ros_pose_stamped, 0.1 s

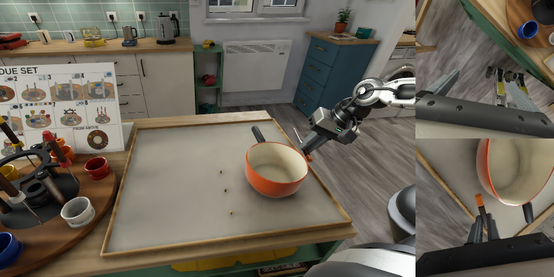R 314 -547 83, 37 16 -92, 63 68 37, 11. L 330 330 231, 0 0 -100, 0 -100 0, 110. Base. Head -34 37. Camera 112 -49 455, 66 -45 -61, -56 -83 0
right_pose: {position: {x: 0.3135, y: -0.5471, z: 0.0829}, orientation: {x: 0.372, y: 0.906, z: 0.145, w: 0.143}}
right_gripper: {position: 0.0108}
left_pose: {position: {x: 0.3302, y: 0.3300, z: 0.2313}, orientation: {x: 1.000, y: 0.001, z: 0.000, w: 0.000}}
left_gripper: {position: 0.1100}
base: {forward: 0.0000, left: 0.0000, turn_left: 0.000}
head: {pan: -0.599, tilt: 0.651}

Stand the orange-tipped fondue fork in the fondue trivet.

right_pose: {position: {x: 0.3153, y: -0.5515, z: 0.1252}, orientation: {x: 0.475, y: 0.837, z: 0.238, w: 0.132}}
right_gripper: {position: 0.0000}
left_pose: {position: {x: 0.3300, y: 0.3302, z: 0.2313}, orientation: {x: 1.000, y: 0.001, z: 0.000, w: 0.000}}
